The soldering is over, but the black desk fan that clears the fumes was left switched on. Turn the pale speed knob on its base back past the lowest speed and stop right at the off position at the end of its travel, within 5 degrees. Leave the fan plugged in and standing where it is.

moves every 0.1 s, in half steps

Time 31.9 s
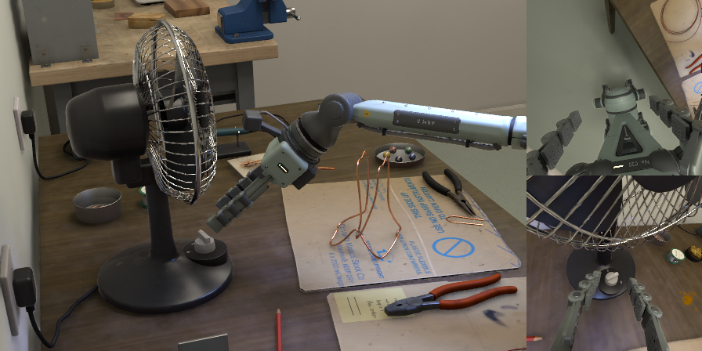C524 R479636517428567515521500598052e603598476 L677573465500600500402500518116e758528488

R473542503501514502500
R480532505500508500500
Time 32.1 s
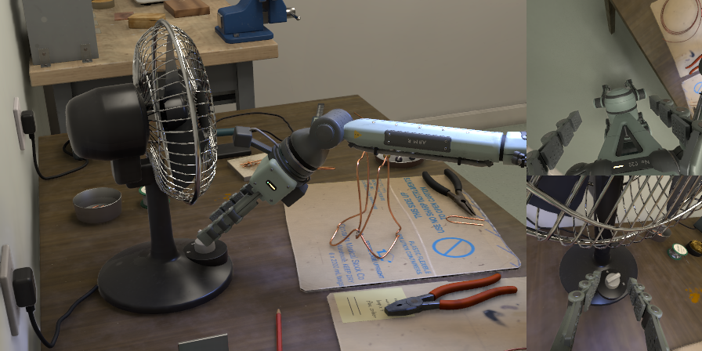C524 R477640517428567519525500597052e601602477 L677573465500600500402500518116e758528488

R484524503500504500460e489502506
R490516501500502500460e491492505 Le500498500
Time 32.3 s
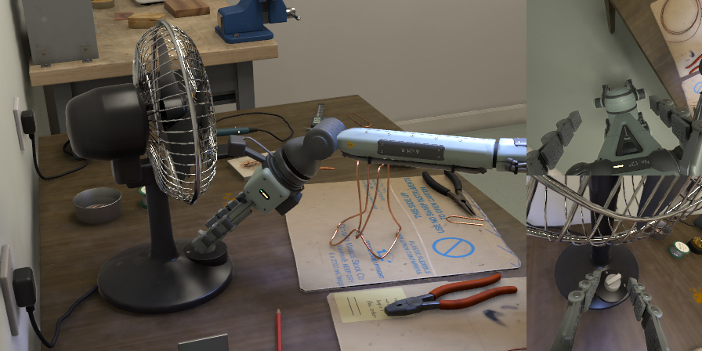C524 R475644517429567521528500596052e599602478 L677573465500600500402500518116e758528488

R494510500500500500460e492490503
R496506501 Le501496497
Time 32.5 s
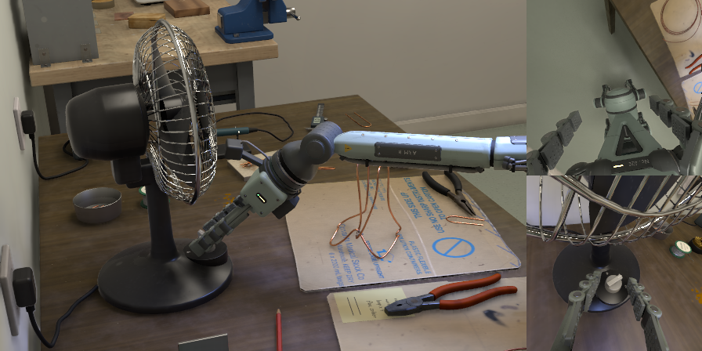C524 R474645517429567521529500596051e598601478 L677573465500600500402500518116e758528488

R498504501500500500460
R500498500498500501464
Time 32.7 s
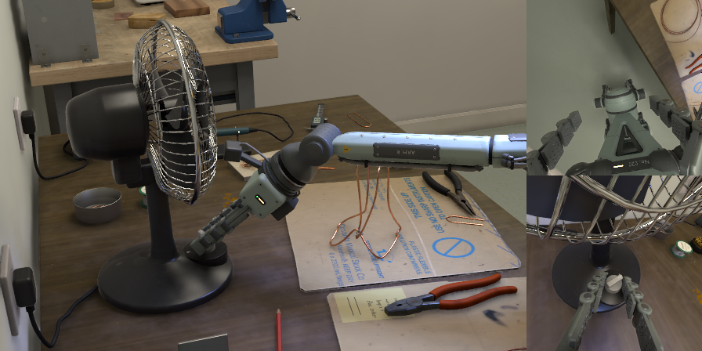C524 R473646517429567521528500596031e598600478 L677573465500600500402500518116e758528488

hold
hold
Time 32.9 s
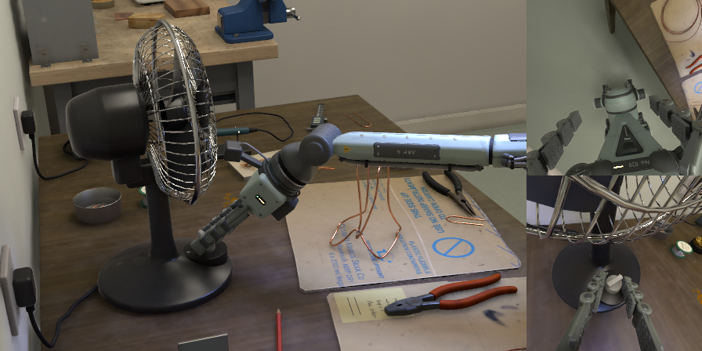C524 R473646517429567521528500596031e598600478 L677573465500600500402500518116e758528488

hold
hold
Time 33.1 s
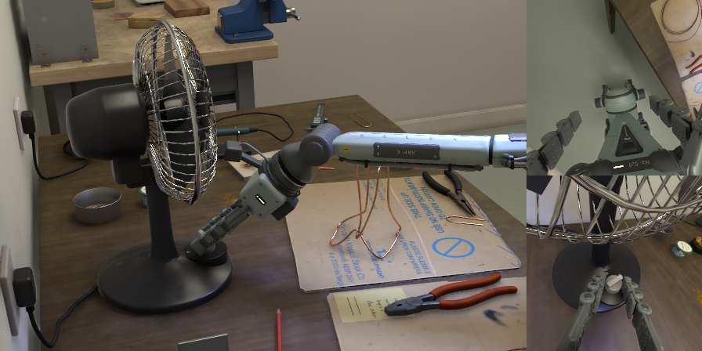C524 R473646517429567521528500596031e598600478 L677573465500600500402500518116e758528488

hold
hold
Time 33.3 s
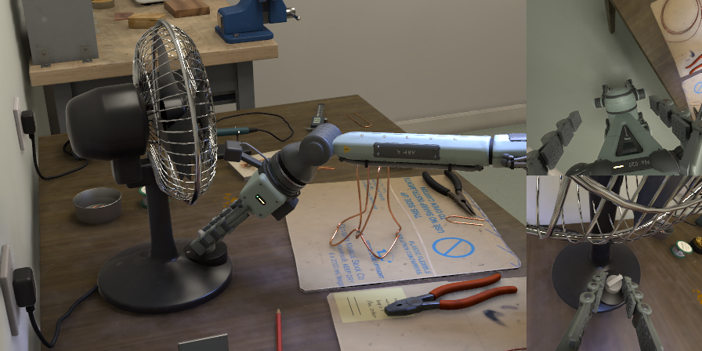C524 R473646517429567521528500596031e598600478 L677573465500600500402500518116e758528488

hold
hold
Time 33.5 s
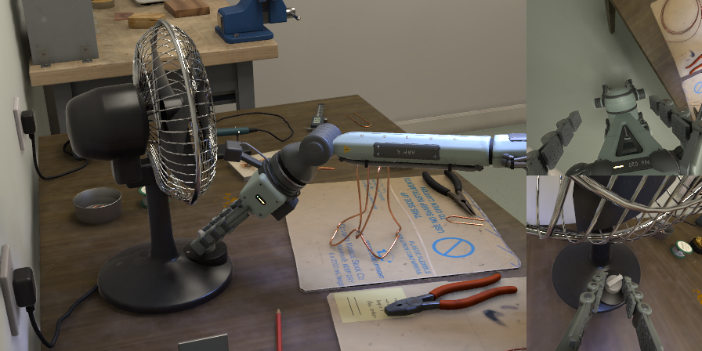C524 R473646517429567521528500596031e598600478 L677573465500600500402500518116e758528488

hold
hold
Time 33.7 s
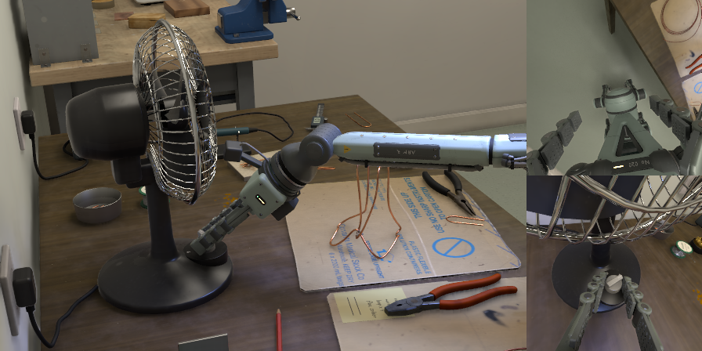C524 R473646517429567521528500596031e598600478 L677573465500600500402500518116e758528488

hold
hold
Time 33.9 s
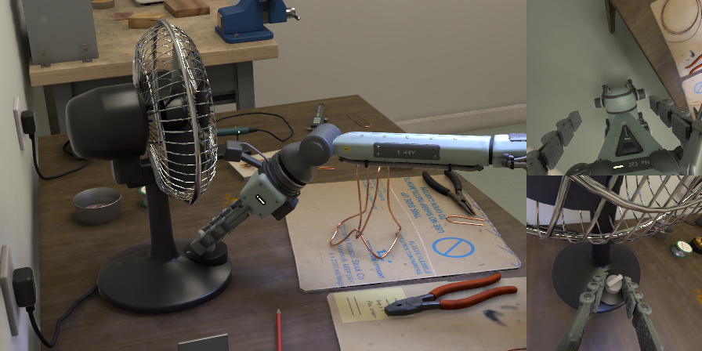C524 R473646517429567521528500596031e598600478 L677573465500600500402500518116e758528488

hold
hold
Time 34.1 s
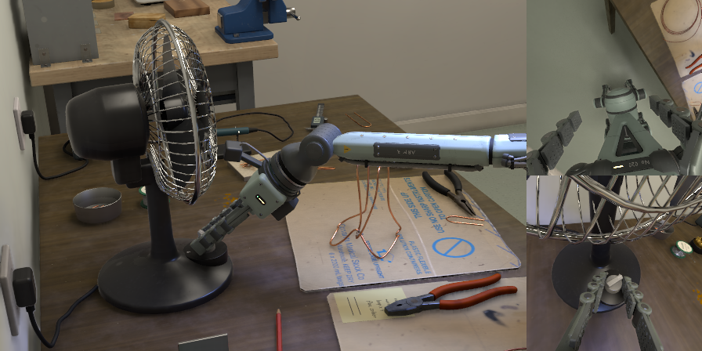C524 R473646517429567521528500596031e598600478 L677573465500600500402500518116e758528488

hold
R501500502500494500500
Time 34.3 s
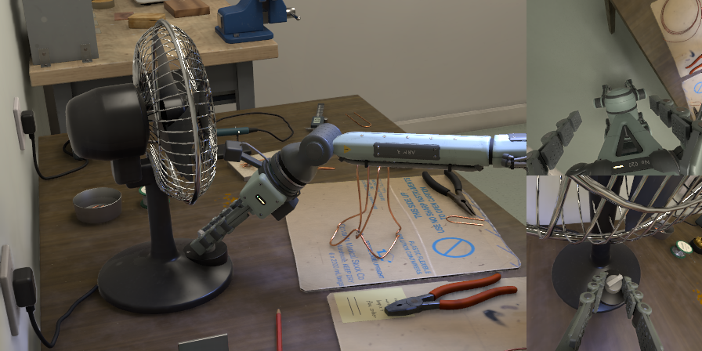C524 R473646517429567521528500596031e598600478 L677573465500600500402500518116e758528488

R501500502500486500500
R501500504500478500500
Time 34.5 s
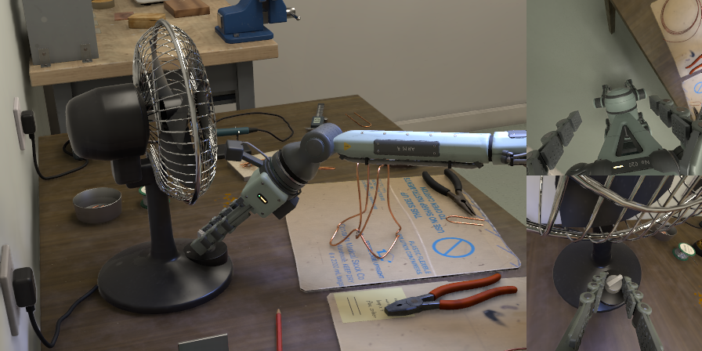C524 R473646517428567517523500597031e598599478 L677573465500600500402500518116e758528488

R501502504500472500500
R501502504499468498500
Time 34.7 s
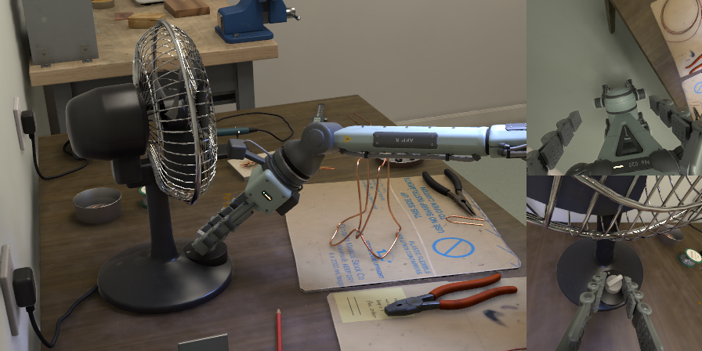C524 R474646517426567511515500599031e597596479 L677573465500600500402500518116e758528488

R501502504499466498500e477500514
R501502504499466498500 Le501500502
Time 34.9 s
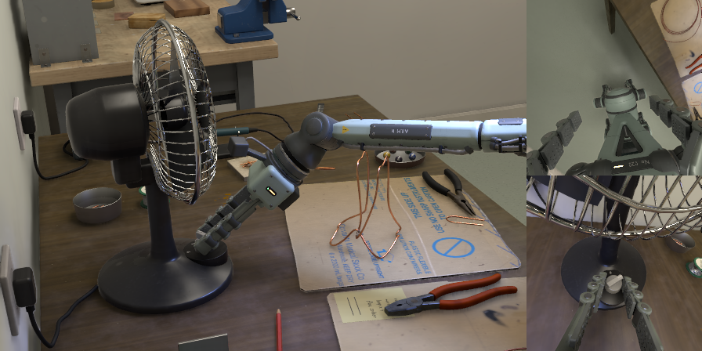C524 R474645518426567499498500600031e595596480 L677573465500600500402500518116e758529488

R501502504499466498500
R501502504499466498500
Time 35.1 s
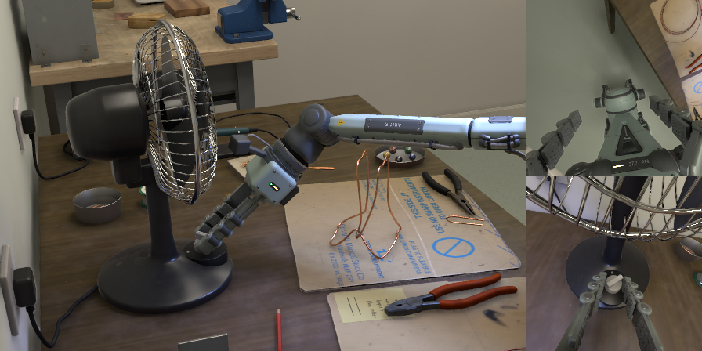C524 R474645518427567489485500599031e592596482 L677573465500600500402500518116e758528488

R501502504500466500500
R499502504500466500500e463508527
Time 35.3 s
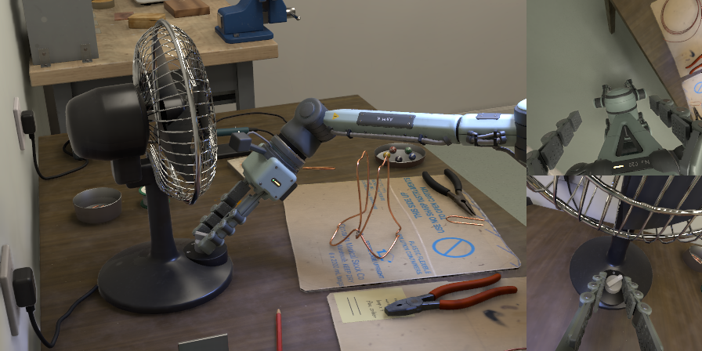C524 R473645518428567482475500597031e588596485 L677573465500600500402500518116e758528488

R499500504499466498500
R499500504499466498500
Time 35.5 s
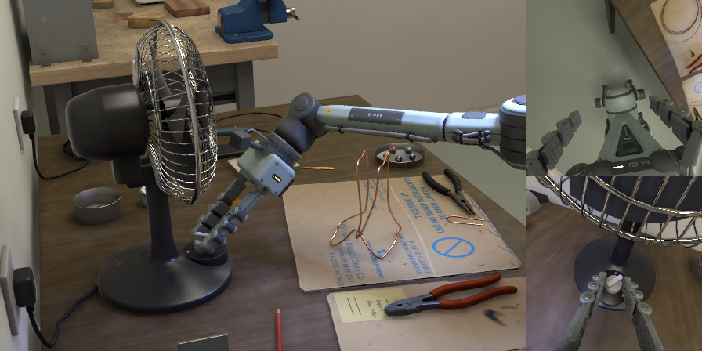C524 R473645518431567472462500593031e584596488 L677573465500600500402500518116e758527488

R499500504499466498500
R499502504499466498500
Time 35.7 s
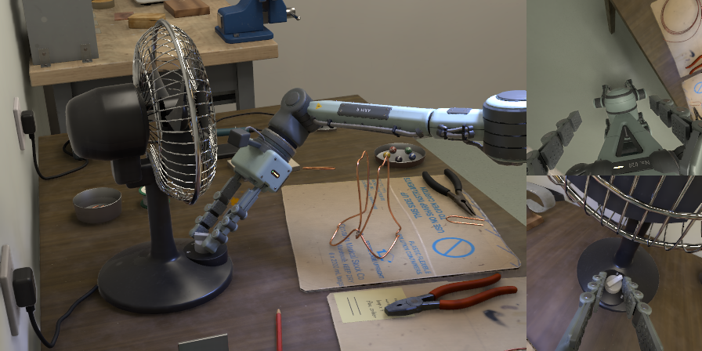C524 R473645519437567461447500585031e580596491 L677573465500600500402500518116e758527488

R499502504499466498500
R499502504499466498500
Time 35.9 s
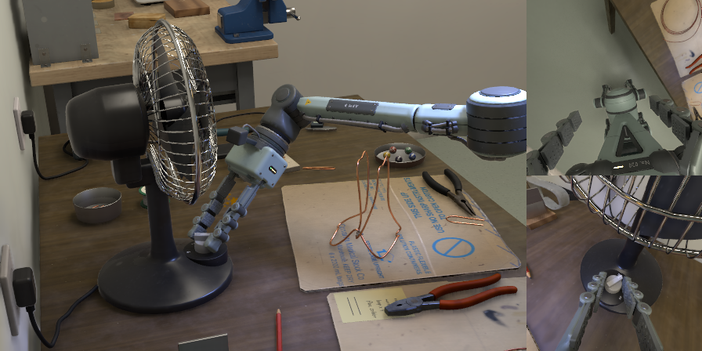C524 R473645519442567453436500577031e575596496 L677573465500600500402500518116e758527488

R499502504500466500500
R499502504500466500500e465508546
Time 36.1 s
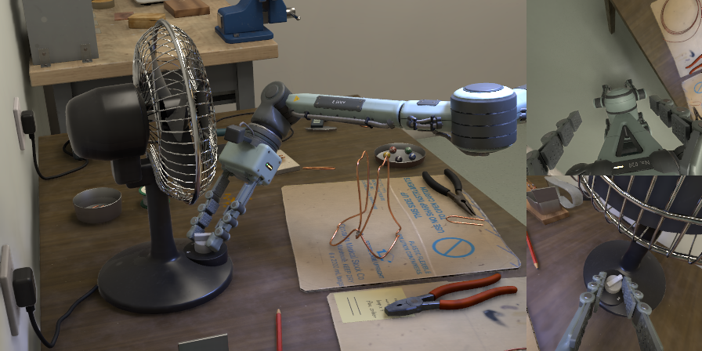C524 R473645519449567445427500568031e571596501 L677573465500600500402500518116e758527488

R497502503501466497500
R499502504501470497500
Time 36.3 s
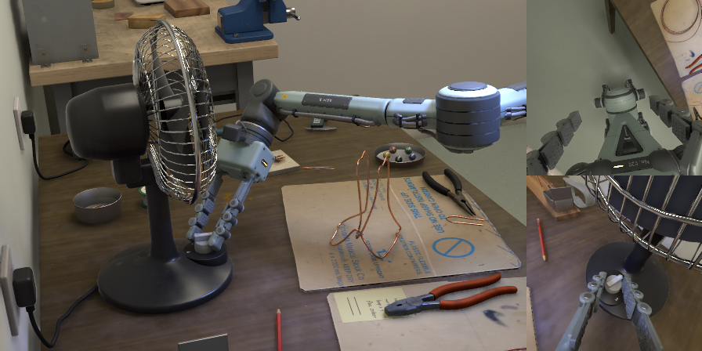C524 R473645519457567439418500557031e567597506 L678573465500600500402500518116e758528488

R499502504500474500500
R499502504500482500500
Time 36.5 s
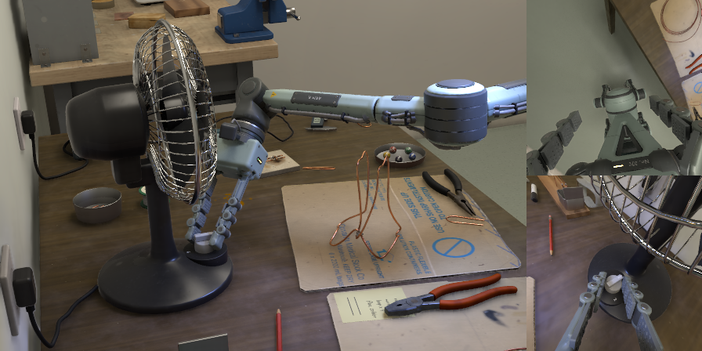C524 R473645519464567435413500549031e564597510 L677573465500600500402500518116e758528488

R499502503502488499500
hold
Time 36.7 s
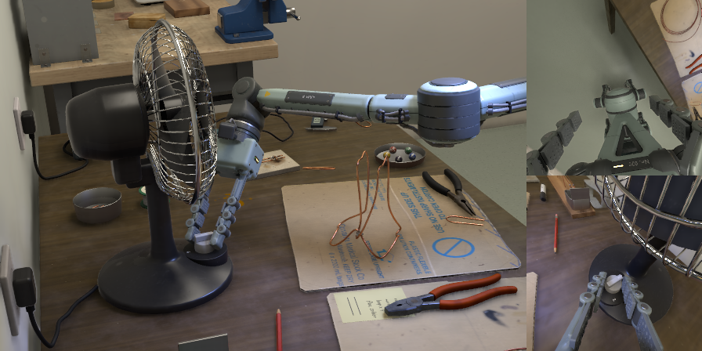C524 R473645519467567433410500544031e563597513 L677573465500600500402500518116e758528488

hold
hold
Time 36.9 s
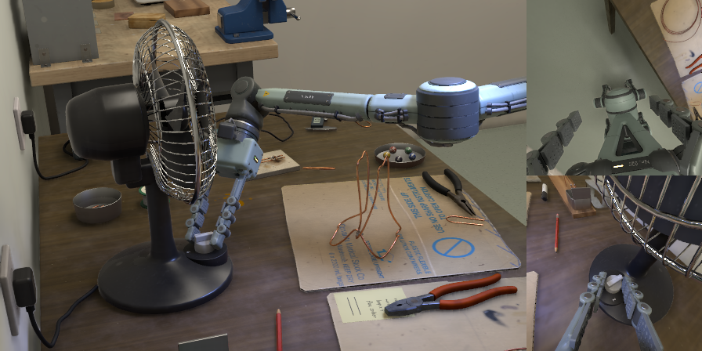C524 R473645519467567433410500544031e563597513 L677573465500600500402500518116e758528488

hold
hold
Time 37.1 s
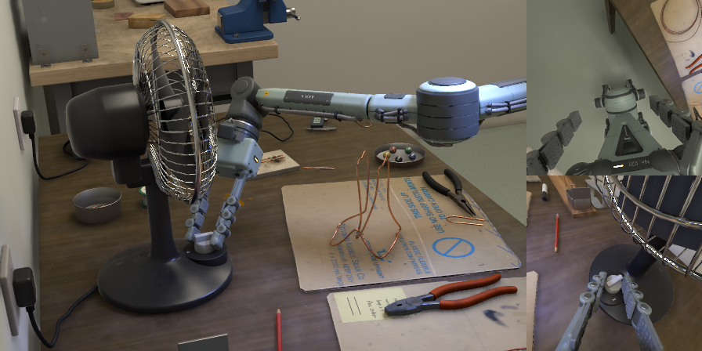C524 R473645519467567433410500544031e563597513 L677573465500600500402500518116e758528488

hold
hold
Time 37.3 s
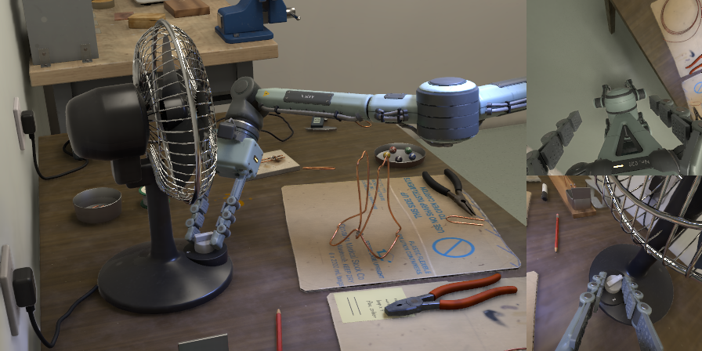C524 R473645519467567433410500544031e563597513 L677573465500600500402500518116e758528488

hold
hold
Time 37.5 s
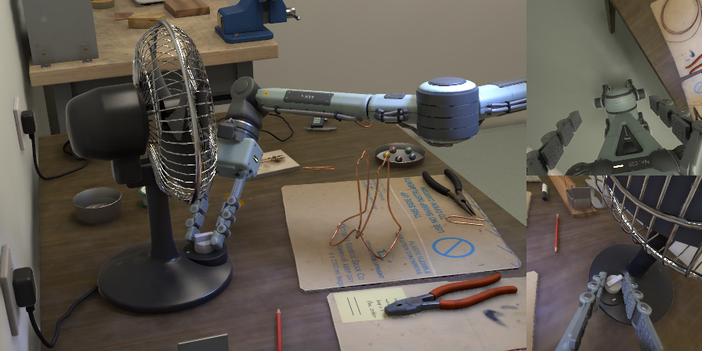C524 R473645519467567433410500544031e563597513 L677573465500600500402500518116e758528488

hold
hold
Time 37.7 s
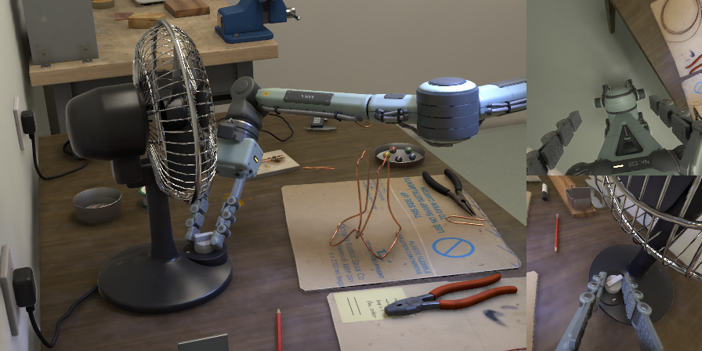C524 R473645519467567433410500544031e563597513 L677573465500600500402500518116e758528488

hold
hold
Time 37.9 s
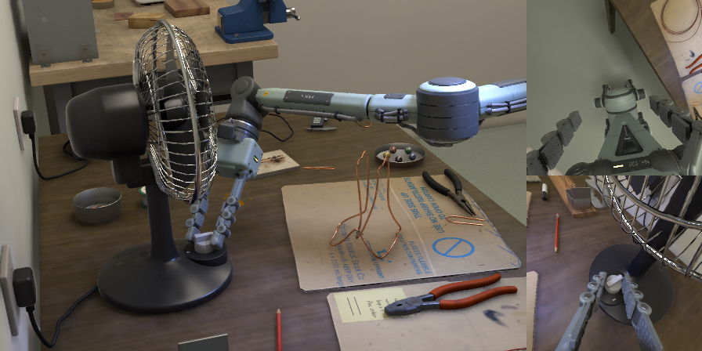C524 R473645519467567433410500544031e563597513 L677573465500600500402500518116e758528488

hold
hold
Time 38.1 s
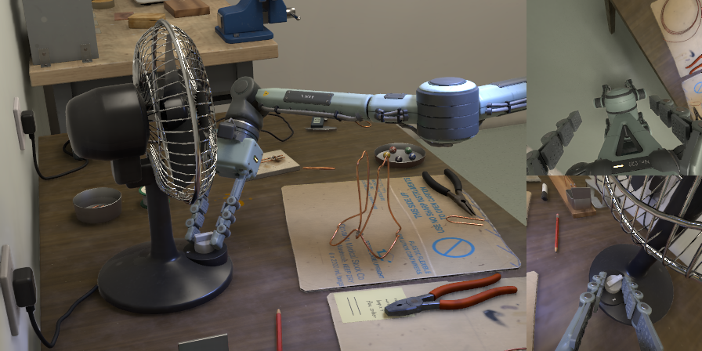C524 R473645519467567433410500544031e563597513 L677573465500600500402500518116e758528488

hold
hold
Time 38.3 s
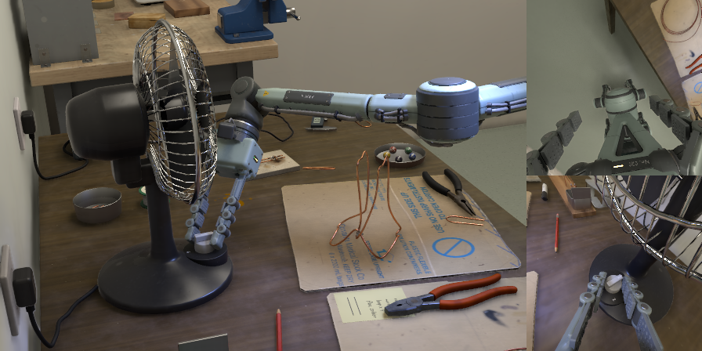C524 R473645519467567433410500544031e563597513 L677573465500600500402500518116e758528488

hold
hold
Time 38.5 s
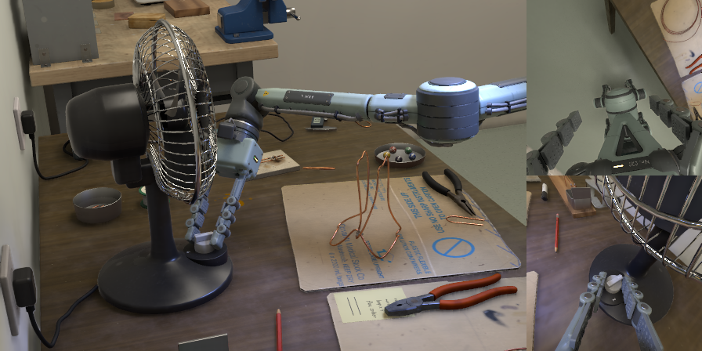C524 R473645519467567433410500544031e563597513 L677573465500600500402500518116e758528488

hold
hold
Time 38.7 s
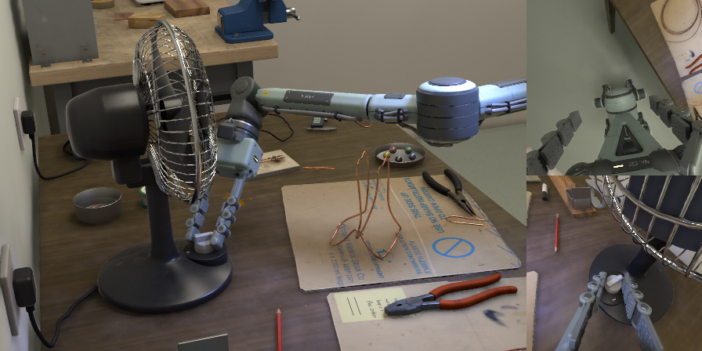C524 R473645519467567433410500544031e563597513 L677573465500600500402500518116e758528488

hold
hold
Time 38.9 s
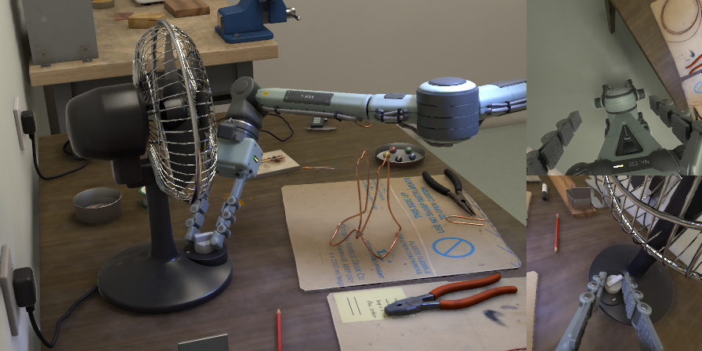C524 R473645519467567433410500544031e563597513 L677573465500600500402500518116e758528488

hold
hold
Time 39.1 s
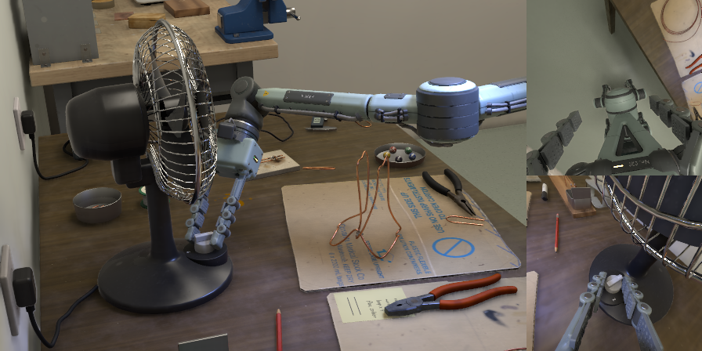C524 R473645519467567433410500544031e563597513 L677573465500600500402500518116e758528488

hold
hold
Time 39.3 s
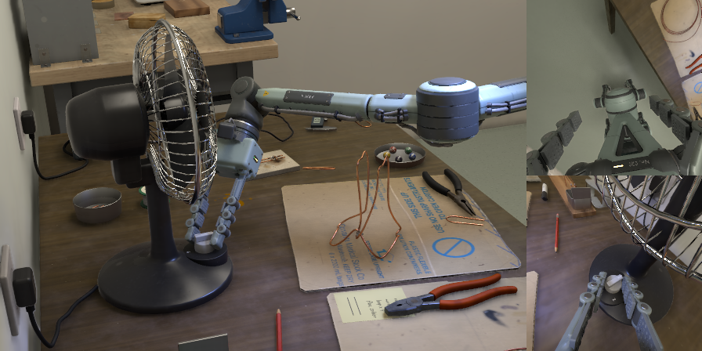C524 R473645519467567433410500544031e563597513 L677573465500600500402500518116e758528488

hold
hold
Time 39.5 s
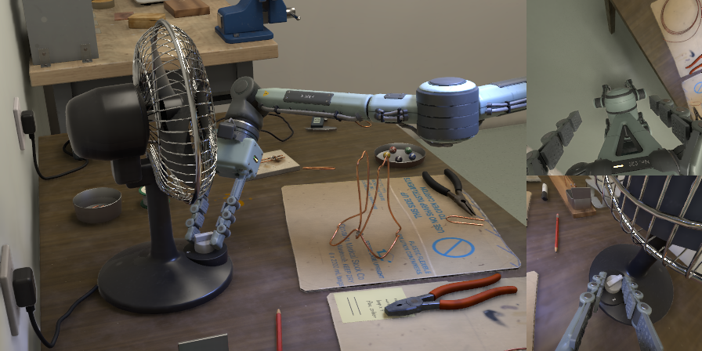C524 R473645519467567433410500544031e563597513 L677573465500600500402500518116e758528488

hold
hold
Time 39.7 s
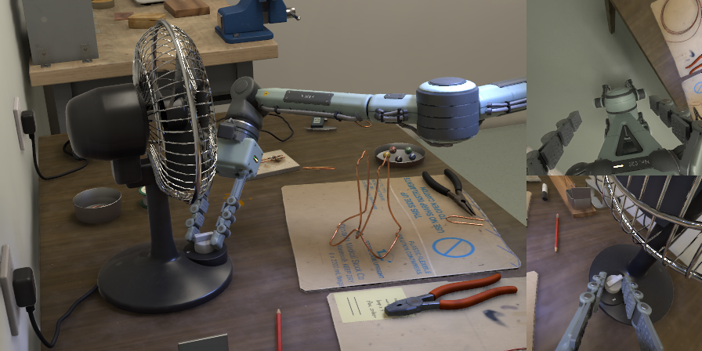C524 R473645519467567433410500544031e563597513 L677573465500600500402500518116e758528488

hold
hold
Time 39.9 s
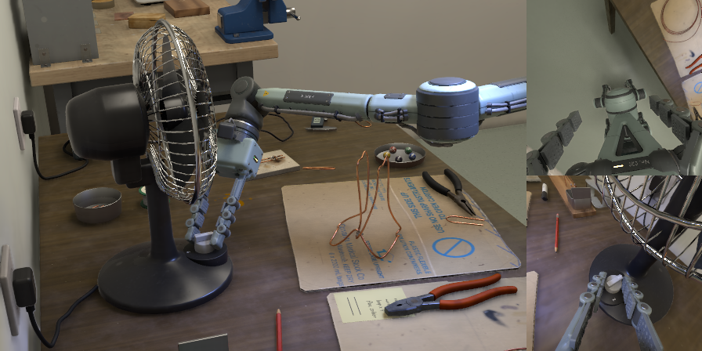C524 R473645519467567433410500544031e563597513 L677573465500600500402500518116e758528488

hold
hold
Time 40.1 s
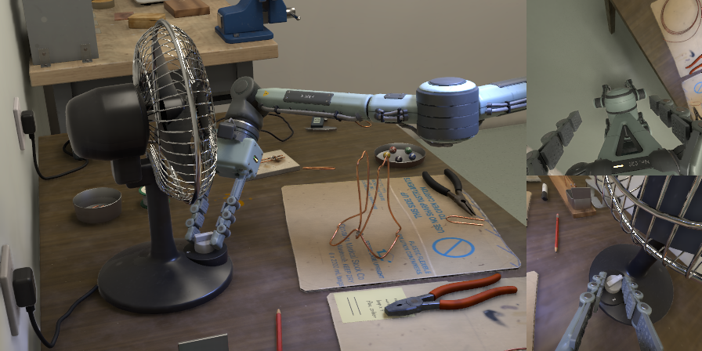C524 R473645519467567433410500544031e563597513 L677573465500600500402500518116e758528488

hold
hold
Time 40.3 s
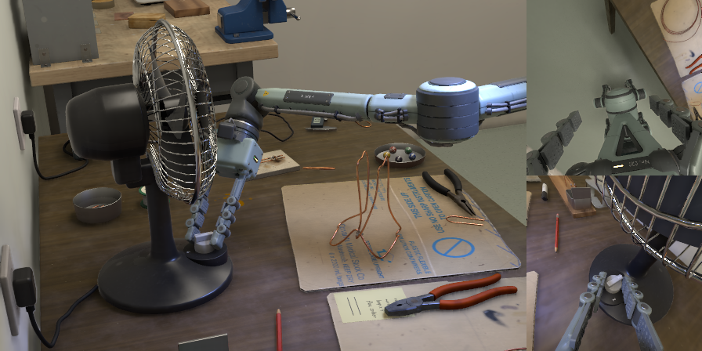C524 R473645519467567433410500544031e563597513 L677573465500600500402500518116e758528488

hold
R501502502500500500521
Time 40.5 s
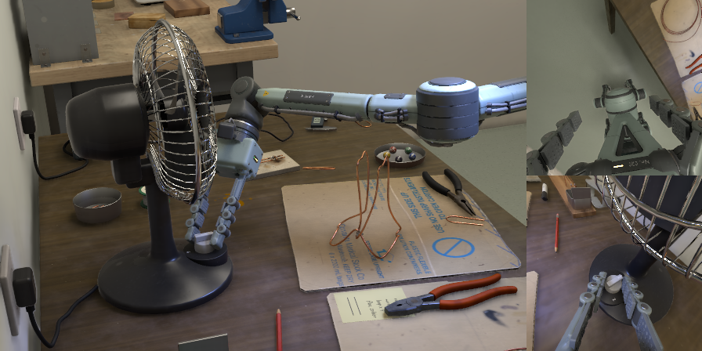C524 R473645519467567433410500544031e563597513 L677573465500600500402500518116e758528488

hold
hold
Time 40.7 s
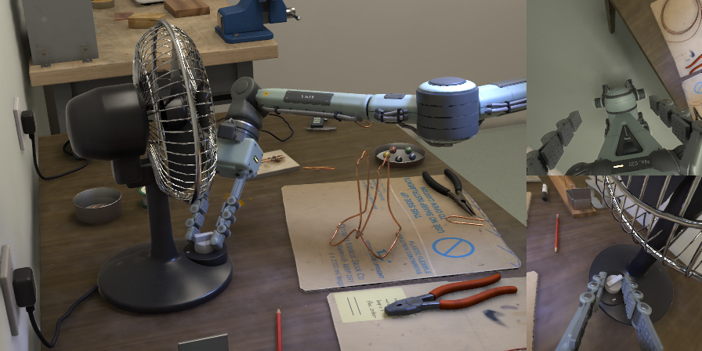C524 R473645519467567433410500544031e563597513 L677573465500600500402500518116e758528488

hold
hold
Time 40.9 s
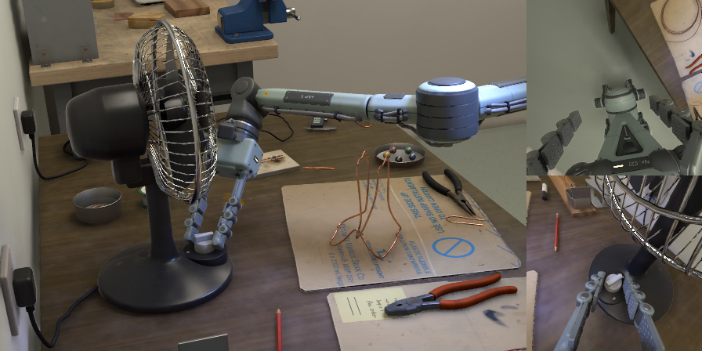C524 R473646520467567433410500544041e563597513 L677573465500600500402500518116e758528488

hold
hold
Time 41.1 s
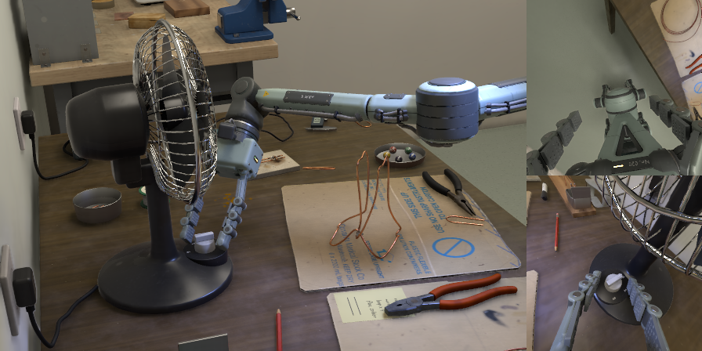C524 R473646520467567433410500544052e563597513 L677573465500600500402500518116e758528488

hold
R502494506
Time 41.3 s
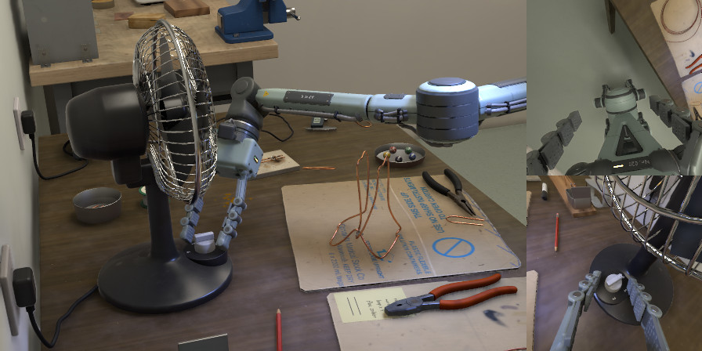C524 R473646520467567433410500544052e563597513 L677573465500600500402500518116e758528488

R508480518
R516464535
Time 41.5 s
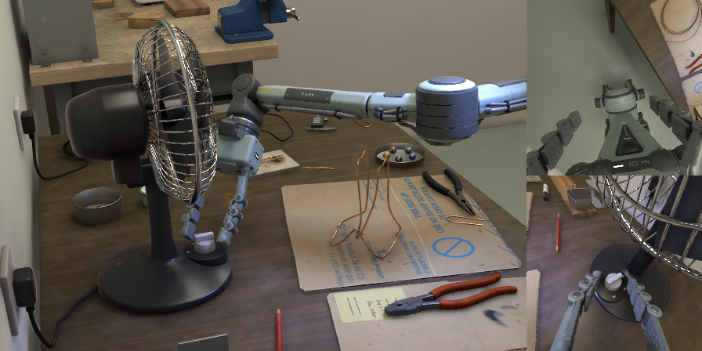C524 R473645521467567433410500544052e563597513 L677573465500600500402500518116e758528488

R525450548e496466512
R531440559e493446522
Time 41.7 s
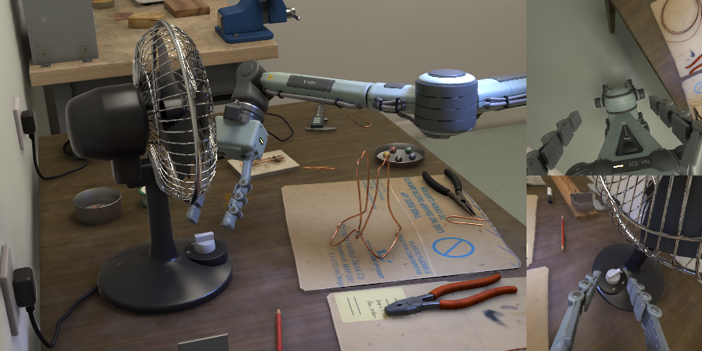C524 R475640525467567433410500544052e562593514 L677573465500600500402500518116e758528488

R533436565e496430527
R529442560e498432530
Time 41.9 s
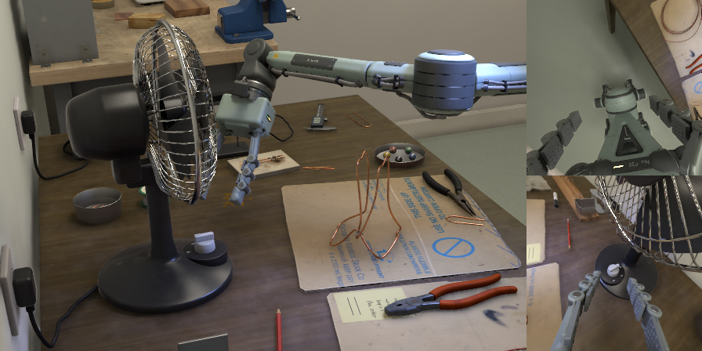C524 R479631534467567433410500544052e562586517 L677573465500600500402500518116e758528488

R521456543e501442527
R513474525e502462518
